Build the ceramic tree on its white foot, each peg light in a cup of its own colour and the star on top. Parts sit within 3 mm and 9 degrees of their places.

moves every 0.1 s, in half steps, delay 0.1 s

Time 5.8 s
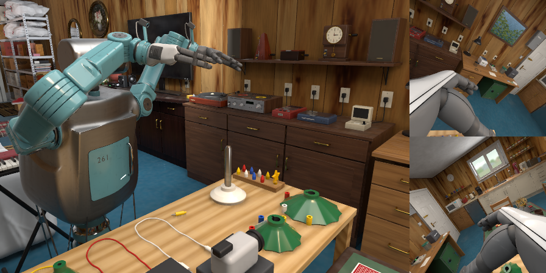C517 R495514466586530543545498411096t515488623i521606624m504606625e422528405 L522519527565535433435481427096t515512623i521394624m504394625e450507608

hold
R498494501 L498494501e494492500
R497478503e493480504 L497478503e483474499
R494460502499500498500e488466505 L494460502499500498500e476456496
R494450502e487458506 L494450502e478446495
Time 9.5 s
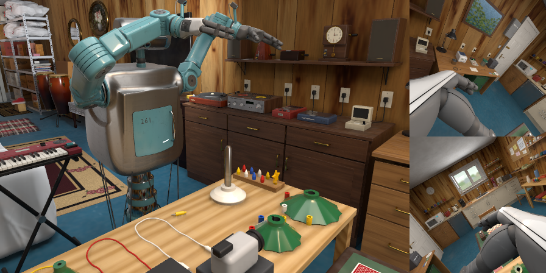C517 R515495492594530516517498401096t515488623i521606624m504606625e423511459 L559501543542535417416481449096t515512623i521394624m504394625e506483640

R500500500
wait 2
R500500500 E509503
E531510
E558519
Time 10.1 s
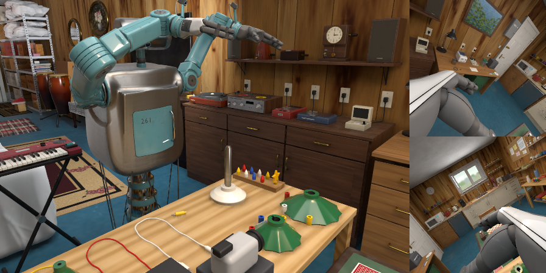C517 R515495492594530515517498401096t515488623i521606624m504606625e424511459 L559501543542535417416481449096t515512623i521394624m504394625e506483641

E573524
E567522
hold
hold
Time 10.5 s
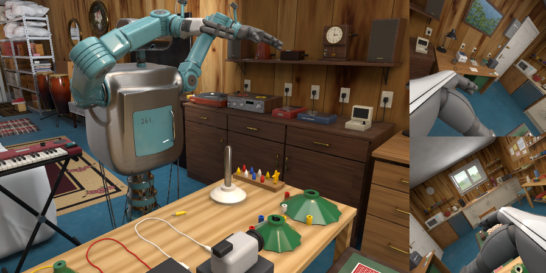C517 R515495492594530516517498401096t515488623i521606624m504606625e424511459 L559501543542535417416481449096t515512623i521394624m504394625e506483641

hold
hold
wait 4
Li499500500m500510500
Li497500500m500534493
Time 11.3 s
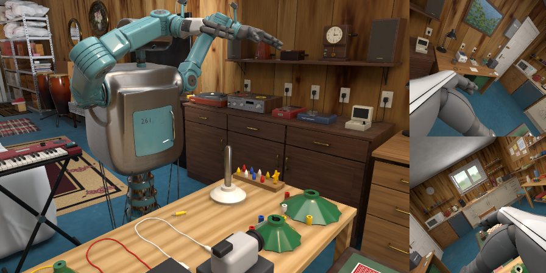C517 R515495492594530515517498401096t515488623i521606624m504606625e423511459 L559501543542535417416481449096t515512623i521394624m504394625e506483641

Li495500500m501555471
Li495500500m502550457
Lm502528461
hold
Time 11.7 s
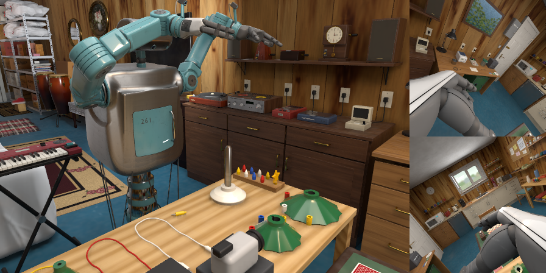C517 R515495492594530515517498401096t515488623i521606624m504606625e423511459 L559501543542535417416481449073t515512623i516395624m505453591e506483641

Lm500503491
Lm500500495
Lm500500496
hold
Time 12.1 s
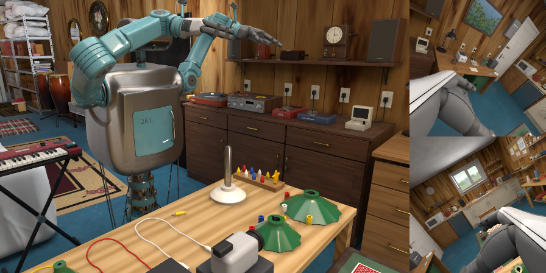C517 R515495492594530515517498401096t515488623i521606624m504606625e423511459 L559501543542535417416481449071t515512623i515395624m506457577e506483641

Lm500500499
hold
Ri499500500m500493500
Ri497500500m500467494
Ri495500500m501444473
Ri495500500m502448457
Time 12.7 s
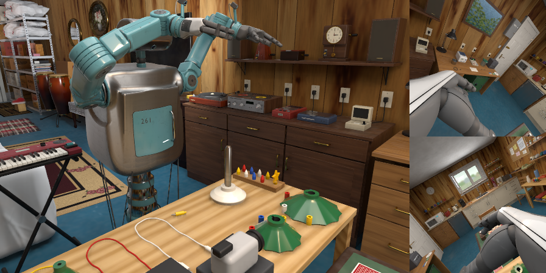C517 R515495492594530515517498401092t515488623i519606624m504585623e423511459 L559501543542535417416481449072t515512623i515395624m506457574e506483641

Rm502471460
hold
Rm500498491
Rm500500494
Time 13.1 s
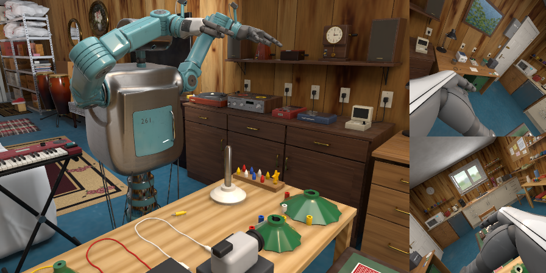C517 R515495492594530515517498401072t515488623i515605624m506544580e423511459 L559501543542535417416481449072t515512623i515395624m506457574e506483641

Rm500500496
hold
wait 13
L500500500498500501500
L501500502495500504500
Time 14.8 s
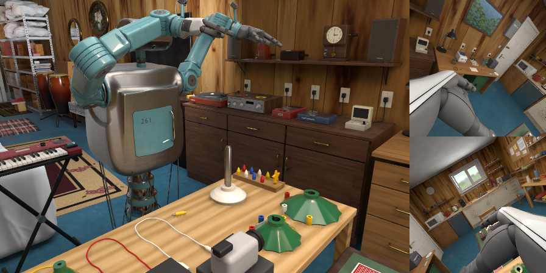C517 R515495492594530515517498401072t515488623i515605624m506544575e423511459 L559501543542535417416480449072t515512623i515395624m506457574e506483641

L504502502487500510500
L508502504479502519500e510516517
L511502504469502526500e514522525
L513502508460502533500e517530530
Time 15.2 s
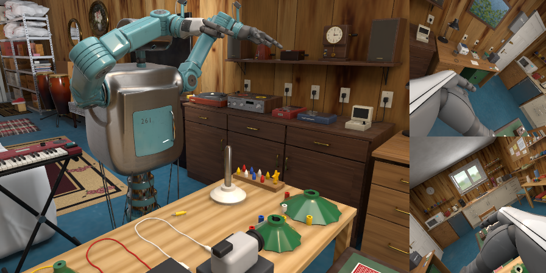C517 R515495492594530516517498401072t515488623i515605624m506544575e423511459 L560501543539531413418470452072t515512623i515395624m506457574e507485643

L515502506450504540500e524540535
L518498507442504546500e528550537
L520492507435504554500e531558537
L523488507426506561500e535566536
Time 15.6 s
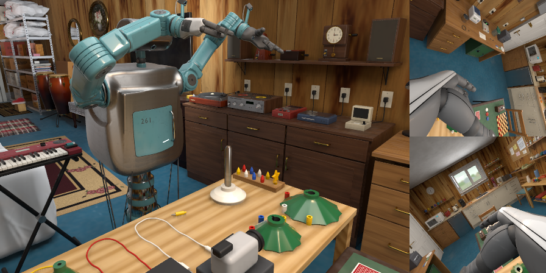C517 R515495492594530516517498401072t515488623i515605624m506544575e423511459 L563500544531508405431433471072t515512623i515395624m506457574e512493650

L526482511419506569500e538576537
L531478514414506575500e540584530
L540476517409508579500e543594523
L549476521404510585500e544602515
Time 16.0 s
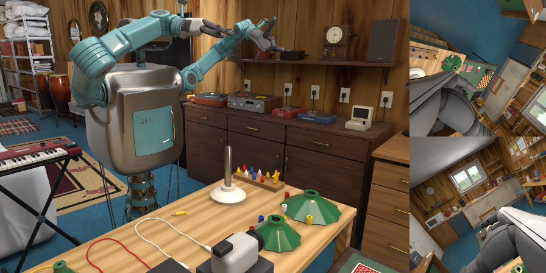C517 R515495492594530516517498401072t515488623i515605624m506544575e423511459 L570494547536463414481407532072t515512623i515395624m506457574e520509657

L558480526400512591500e542606506
L569490528400514596500
L579502528399516599500
L588520524399518602500
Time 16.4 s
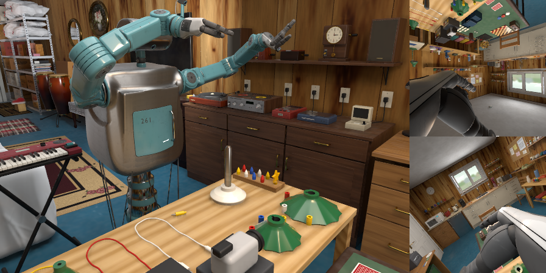C517 R515495492594530516517498401072t515488623i515605624m506544575e423511459 L584490554564445447538462585072t515512623i515395624m506457574e529532658

L594540514400520603500
L592562498404522605500
L585584480407522606500
L576600458411522605500e523590417
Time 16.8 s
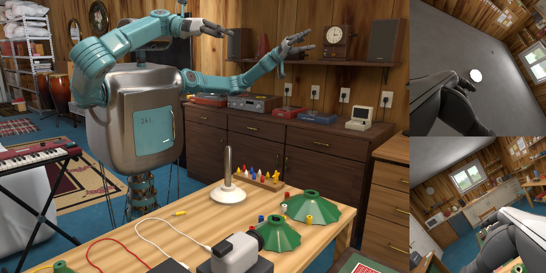C517 R515495492594530515517498401072t515488623i515605624m506544575e423511459 L605501557591478465541559569072t515512623i515395624m506457574e537555648

L562616436417522603500e518580411
L550626424427520598500e510572407
L543636425436514594500e500568407
L532644426443508591500e491562412
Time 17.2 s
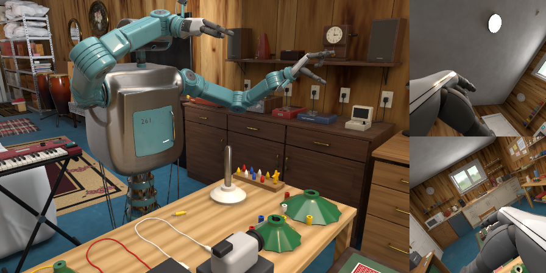C517 R515495492594530515517498401072t515488623i515605624m506544575e424511459 L618529542584523450483597516072t515512623i515395624m506457574e541573629

L514646422451506587500e483556415
L493642415457504583500e480550417
L476634413465504577500e476542423
L464624412472504572500e476534428
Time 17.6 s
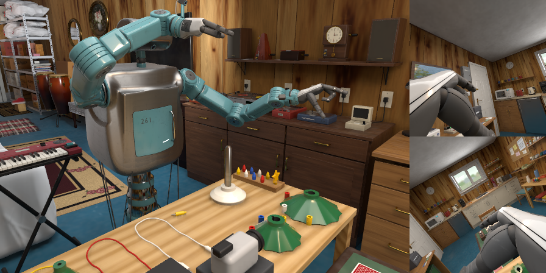C517 R515495492594530515517498401072t515488623i515605624m506544575e424511459 L618561524557548434428568487072t515512623i515395624m506457574e538585611

L453608418476504564500e474526437
L448594424481502557500e475522444
L448578434486502551500e477518450
L449564443489502541500e479514459
